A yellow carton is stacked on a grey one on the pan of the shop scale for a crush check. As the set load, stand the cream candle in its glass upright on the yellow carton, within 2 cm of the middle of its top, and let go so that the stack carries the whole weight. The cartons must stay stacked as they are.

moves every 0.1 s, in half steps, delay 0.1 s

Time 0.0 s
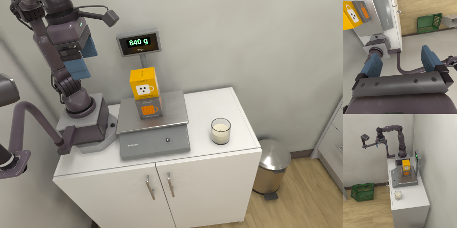C543 R435558364500600500510500400094e386533416

hold
R508508504
R522520510500500498500
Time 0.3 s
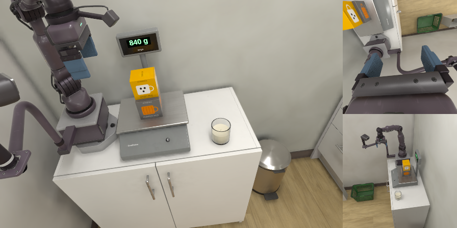C543 R436558365500600500510500400094e386533416

R540536516500502498500
R554548522500504496500
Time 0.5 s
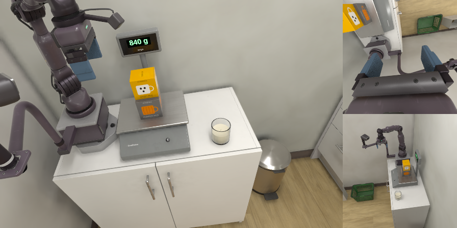C543 R440562366501600500509500400094e387533416

R564558526500504496500
R570564528500504496500
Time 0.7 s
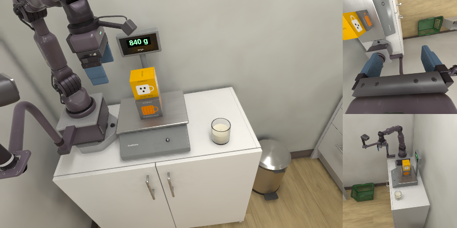C543 R447568369502600500508500400094e388533416

R572568529500504496500
R572570531500502494500
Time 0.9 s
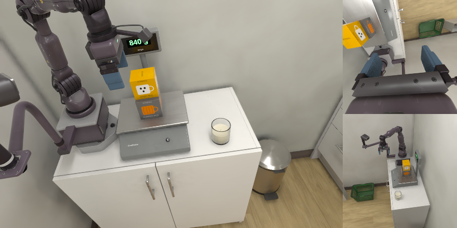C543 R455576372504600500506500400094e391534415

R572570529502502494500
R574568529502504496500
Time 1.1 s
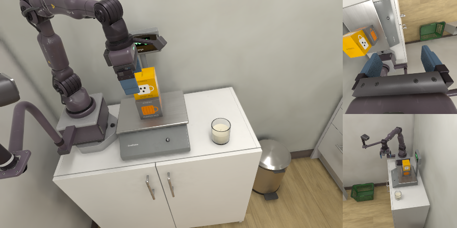C543 R463584376506600500505500400094e395535414

R574566529500504496500
R574566529500504494500
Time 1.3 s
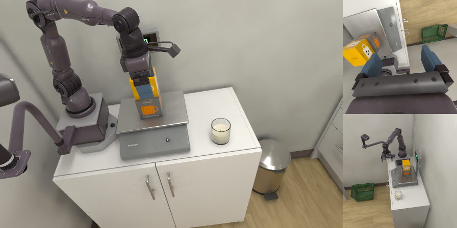C543 R471591379507600500504500400094e400537412

R574566529500504494500
R574566529500504494500
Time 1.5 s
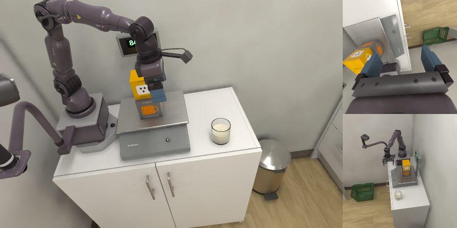C543 R479598382509600500502500400094e406539411

R574566529
R574566529500504496500
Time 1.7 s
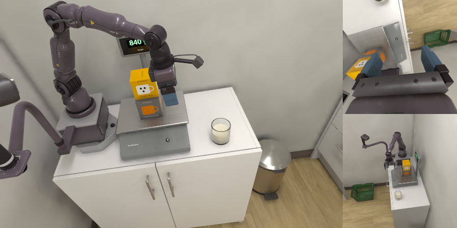C543 R487605385510599500501500400094e412542410

R574566529500504494500
R574566529500504494500
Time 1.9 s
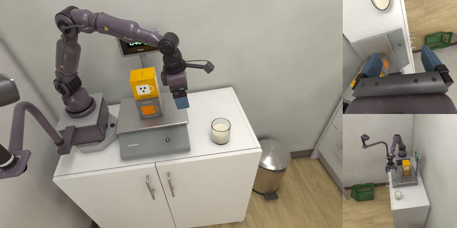C543 R495613389512599500499500400094e419547409

R574568529500504494500
R572570527500504494500
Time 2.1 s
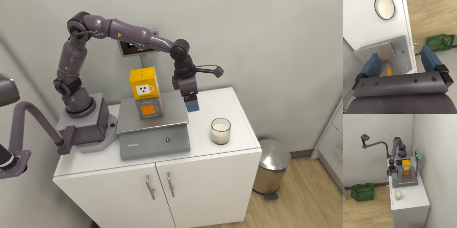C543 R503620392514599500498500400094e426552409

R570572528500504494500
R568572526
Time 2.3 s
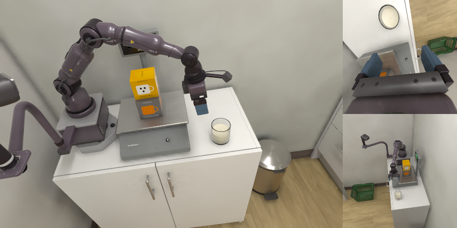C543 R511628395515599500496500400094e433559410

R566576524498502494500
R562580524498504494500
